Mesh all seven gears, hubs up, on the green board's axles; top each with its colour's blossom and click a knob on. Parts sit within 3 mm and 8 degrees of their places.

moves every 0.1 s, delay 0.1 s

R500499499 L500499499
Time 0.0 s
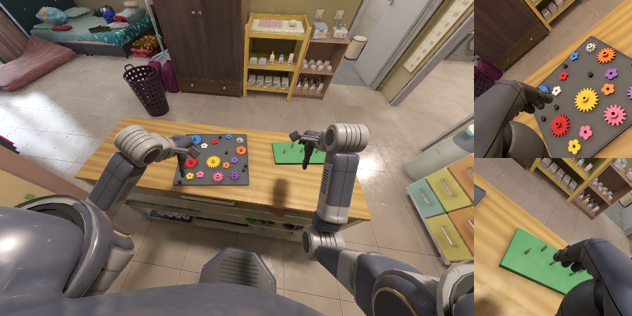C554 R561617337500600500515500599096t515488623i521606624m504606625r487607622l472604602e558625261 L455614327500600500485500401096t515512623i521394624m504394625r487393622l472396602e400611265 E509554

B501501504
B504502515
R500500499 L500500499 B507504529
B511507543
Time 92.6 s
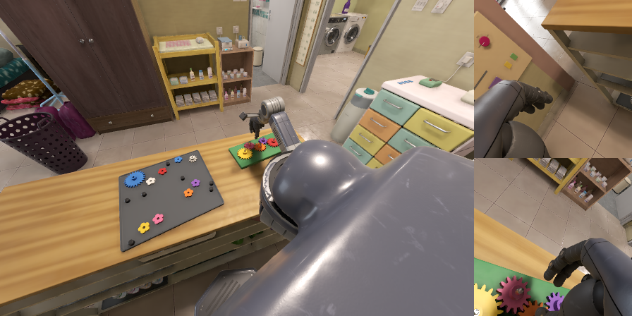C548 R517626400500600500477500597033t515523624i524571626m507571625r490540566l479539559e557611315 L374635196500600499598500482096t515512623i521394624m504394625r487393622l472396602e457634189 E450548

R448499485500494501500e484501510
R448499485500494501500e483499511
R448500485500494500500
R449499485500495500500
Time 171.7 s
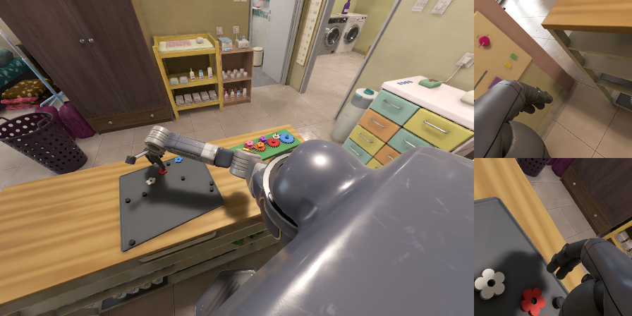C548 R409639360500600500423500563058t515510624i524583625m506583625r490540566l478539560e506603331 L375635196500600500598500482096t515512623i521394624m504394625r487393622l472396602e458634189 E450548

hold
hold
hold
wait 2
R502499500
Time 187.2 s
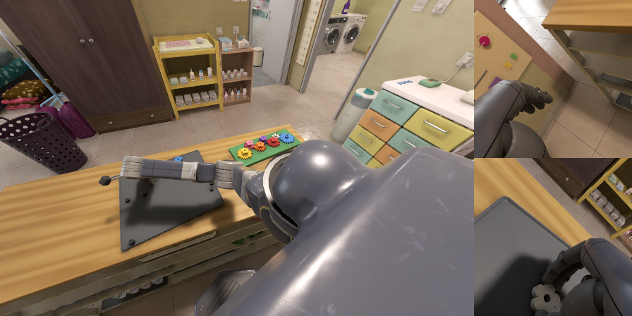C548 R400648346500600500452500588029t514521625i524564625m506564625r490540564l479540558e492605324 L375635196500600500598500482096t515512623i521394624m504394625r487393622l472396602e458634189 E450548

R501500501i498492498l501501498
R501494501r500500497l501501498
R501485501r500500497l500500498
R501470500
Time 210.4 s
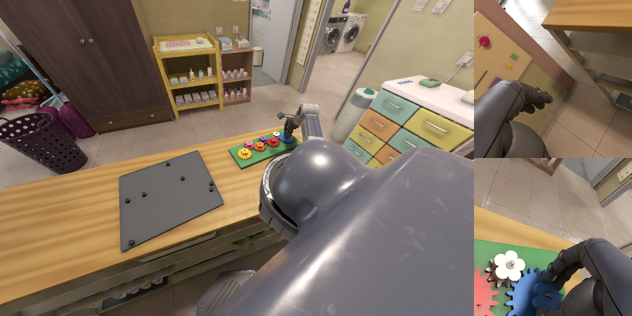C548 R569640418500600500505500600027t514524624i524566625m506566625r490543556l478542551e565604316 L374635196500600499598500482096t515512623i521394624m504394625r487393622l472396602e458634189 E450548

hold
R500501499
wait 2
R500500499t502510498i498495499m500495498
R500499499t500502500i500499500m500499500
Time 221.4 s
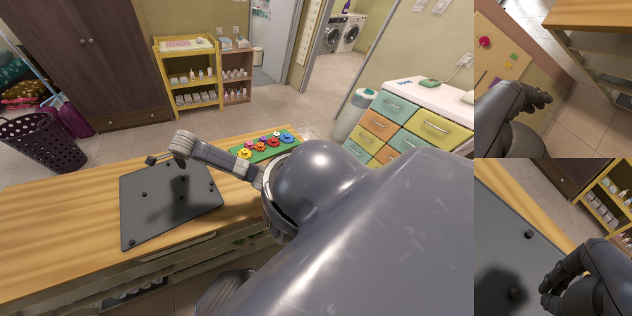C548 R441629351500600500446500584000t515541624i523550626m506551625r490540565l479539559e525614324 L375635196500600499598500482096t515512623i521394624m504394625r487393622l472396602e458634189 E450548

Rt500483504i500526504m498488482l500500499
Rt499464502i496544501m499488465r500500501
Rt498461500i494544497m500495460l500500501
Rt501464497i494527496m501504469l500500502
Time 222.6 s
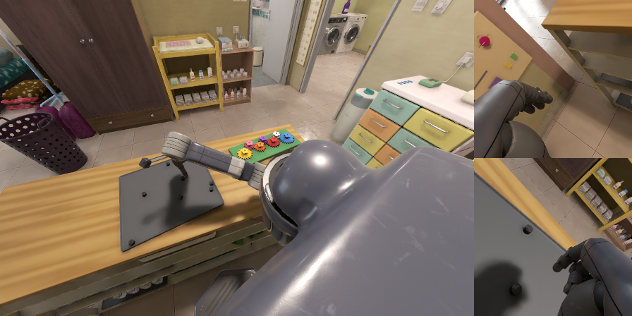C548 R440630349507600501452503588050t515501625i515590626m506543574r490540566l478539560e521613325 L374635196500600499598500482096t515512623i521394624m504394625r487393622l472396602e458634189 E450548

R497503487501514488500t500511500i500487500
R498503486501513489500t500511500i500488500
R498502487501512490500t500510500i500489500e473489503
R495501487500510491500t500509500i500495500e477464522
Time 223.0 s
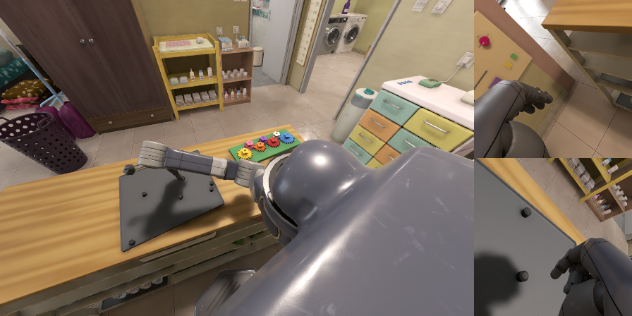C548 R440631344523597499472508596031t515514625i515578625m506543574r490540566l478539560e509609327 L375635196500600499598500482096t515512623i521394624m504394625r487393622l472396602e458634189 E450548

R497503488500510490500t500509500i500495500e479440536
R501504490501513488500t500498500e473436528
R500503490500514488500t501503499i501491499m500500499r500500499l500500499e467444513
R498502488500514489500t500503500i500496500m499500500r501500500l501500500e466453502
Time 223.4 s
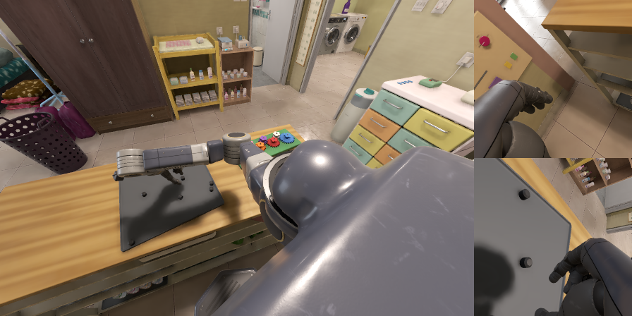C548 R439633338539592495491509599022t515520625i515572625m506543574r490540566l478539560e498589337 L375635196500600499598500482096t515512623i521394624m504394625r487393622l472396602e458634189 E450548

R498503488501513489500t500505499i500497499e465462494
R499503488501513489500t499502500i499501500m500500501r500500501e464467488
R499503487500513489500t500501500e467474484
R498503487500513488500e466479478
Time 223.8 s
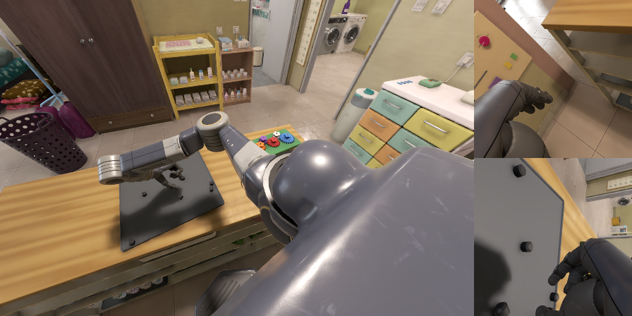C548 R439634333552585487513507599016t515524624i515568625m506543574r490540566l479539560e484571336 L375635196500600500598500482096t515512623i521394624m504394625r487393622l472396602e458634189 E450548

R498505488500513488500e466483474
R499506489500514489500e467486471
R499507490501512490500e472493470
R499510491501509492500e475503471
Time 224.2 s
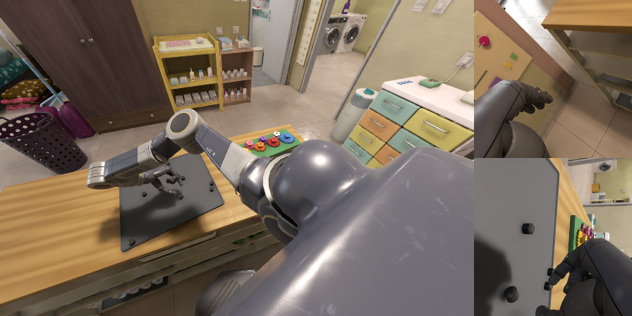C548 R438636328562575476533503594016t515525624i515569625m506543574r490540566l479539560e469563325 L375635196500600500598500482096t515512623i521394624m504394625r487393622l472396602e458634189 E450548

R500513493500506495500e483509478
R501514497e491512488
R502511500e497509495
R502505500
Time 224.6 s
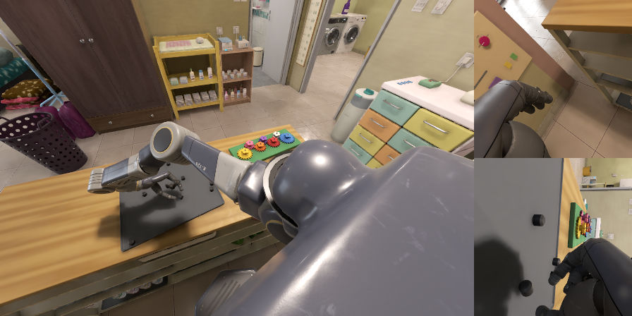C548 R438641326565571472540500592016t515525624i515569625m506543574r490540566l479539560e462566316 L375635196500600500598500482096t515512623i521394624m504394625r487393622l472396602e458634189 E450548

hold
hold
hold
R502503500
R502508500
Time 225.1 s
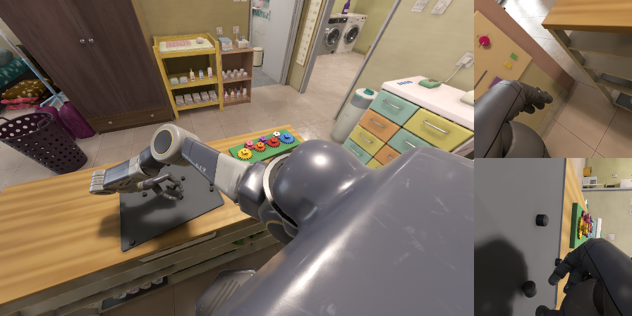C548 R438642326565571472540500592016t515525624i515569625m506543574r490540566l479539560e462567316 L375636196500600500598500482096t515512623i521394624m504394625r487393622l472396602e459634190 E450548

R503511500
R503511500
R502510500
R502509500
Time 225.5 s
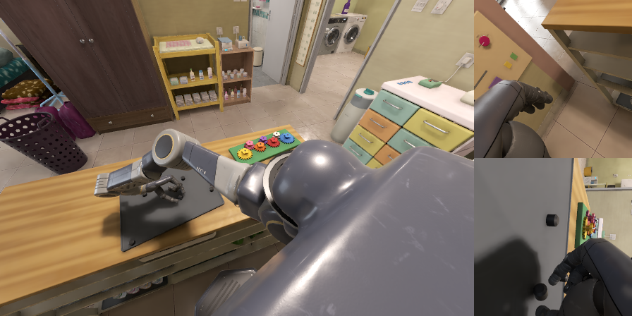C548 R438647326565571472540500592016t515525624i515569625m506543574r490540566l479539560e462570315 L375636196500600500598500482096t515512623i521394624m504394625r487393622l472396602e458634189 E450548

hold
hold
hold
Rt500505500i500496500
hold
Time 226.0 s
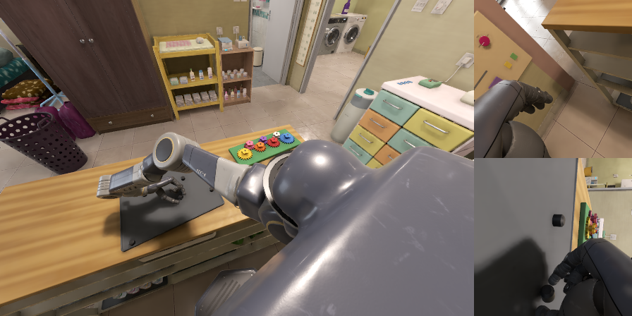C548 R439649326565571472540500592016t515525624i515569625m506543574r490540566l479539560e462572314 L375636196500600500598500482096t515512623i521394624m504394625r487393622l472396602e458634190 E450548

Rt500505500i500496500
Rt500504500i501496500
Rt500504500i501496500
Rt500504500i501496500
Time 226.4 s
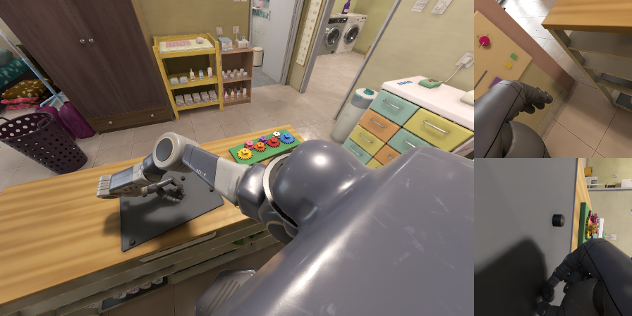C548 R439649326565571472540500592008t515530624i515564625m506543574r490540566l479539560e462572314 L375636196500600500598500482096t515512623i521394624m504394625r487393622l472396602e458634190 E450548

Rt500504500i500496500
Rt500501499i500498499
Rt500505498i500494498m500500498r500501498l500500498
Rt501508497i501492497m500500497r500500497l500500497
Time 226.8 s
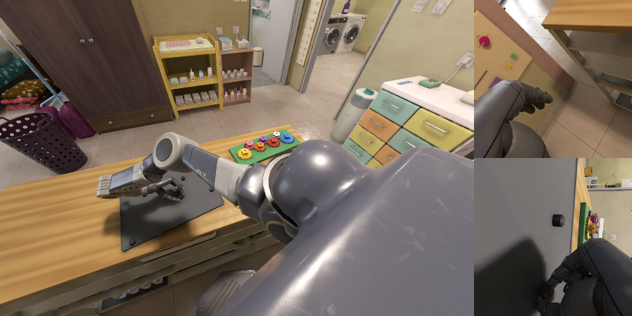C548 R439649326565571472540500592005t515533625i516562626m506543574r490540566l479539560e462572314 L375636196500600500598500482096t515512623i521394624m504394625r487393622l472396602e458634190 E450548

Ri501493498
Rm500500497r500500497l501500497
Rt500507498m500500497r500500497
Rm500500497l501501498
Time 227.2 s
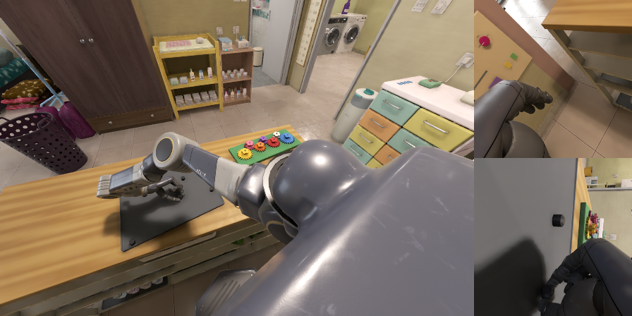C548 R439649326565571472540500592004t515533624i516561625m506543571r490540563l479539557e462572314 L375636196500600500598500482096t515512623i521394624m504394625r487393622l472396602e458634190 E450548

Rm500500497r500500497l500500498
R501497500
R501491500m500500497r500501497l500500498
R502487500501499503500
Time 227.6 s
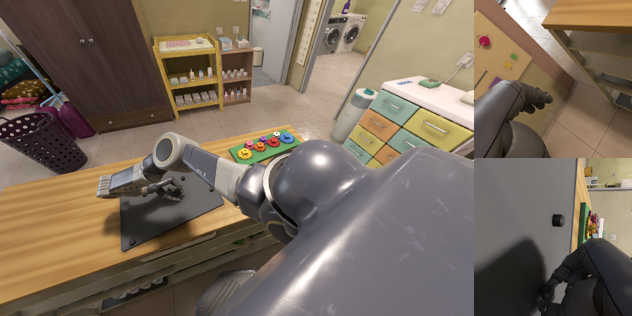C548 R439649326565571472540500592004t515533624i516561625m507544568r490540560l479539554e462571314 L375636196500600500598500482096t515512623i521394624m504394625r487393622l472396602e458634190 E450548

R503488499501498508500m500500497r500501498l500501498
R503491499502496513500e514473522
R503495499502495516500e516472522
R504497499502495516500m500501498r499501499l500501499
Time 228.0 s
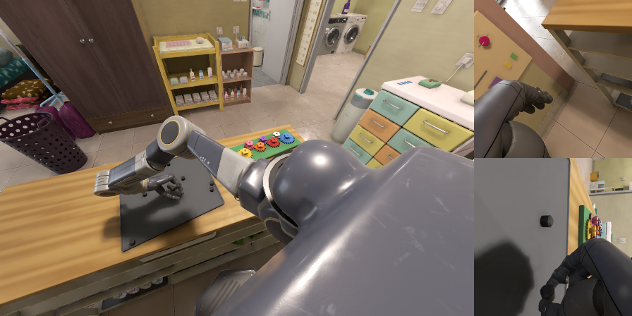C548 R439644326557578475537502593004t515533624i516561625m507544565r490541557l479540552e466563321 L375636196500600500598500482096t515512623i521394624m504394625r487393622l472396602e459634189 E450548

R504498499502495516500
R503498499502495517500
R503498499503495517500r500502499l500501500
R504498499503495517500
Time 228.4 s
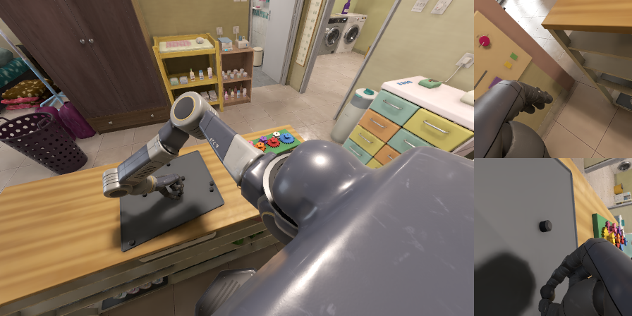C548 R439644326538591482528507596004t515533624i516561625m507545563r490542557l478541551e475553330 L375636196500600500598500482096t515512623i521394624m504394625r487393622l472396602e459634190 E450548

R504499499502494517500
R503499499502494517500e519486510
R504499499502495517500
R504499499503495516500
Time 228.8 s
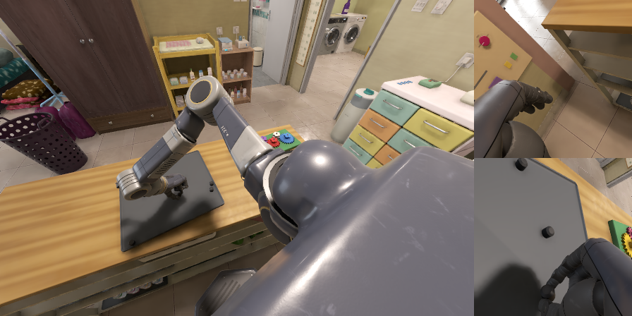C548 R439644326514598488517509598004t515533624i516561625m507545563r490543556l478542551e483547336 L375635195500600500598500482096t515512623i521394624m504394625r487393622l472396602e458634189 E450548

R504499499503495516500
R504500499502494517500e524505513
R504501500502494517500e528515515
R504501500503495517500e528521514
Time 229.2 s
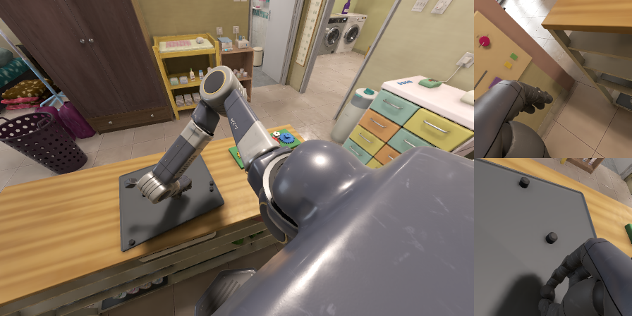C548 R439644326490599492507508599004t515533624i516561625m507545563r490543556l478542551e493545340 L375635196500600500598500482096t515512623i521394624m504394625r487393622l472396602e458634189 E450548

R503500499503495517500e531522514
R503500499503494517500e533525512
R503501500503494517500e534528510
R503502500502495517500e537531506
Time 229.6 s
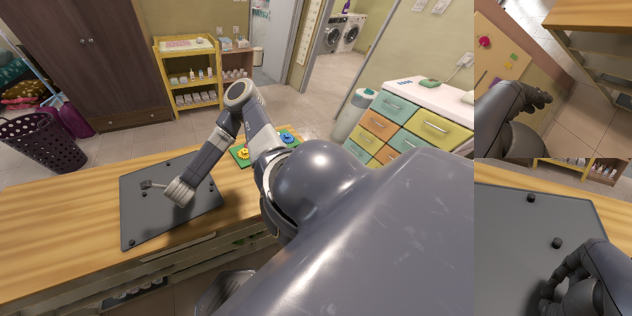C548 R440644326466594494497505600004t515533624i516561625m507545563r490543556l478542551e506555346 L375635196500600500598500482096t515512623i521394624m504394625r487393622l472396602e458634189 E450548

R503503500502495516500e537531503
R502505499502496512500e529528500
R501508499e517523498
R500507499e507515498
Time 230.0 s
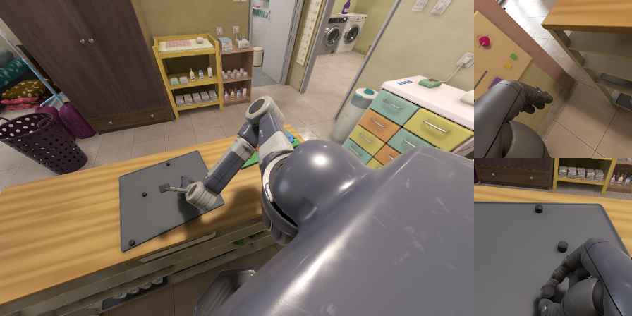C548 R440645325447584493489501599004t515533624i516561625m507545563r490543556l478542551e520568347 L374635196500600499598500482096t515512623i521394624m504394625r487393622l472396602e458634189 E450548

hold
hold
hold
R501501500e502505499
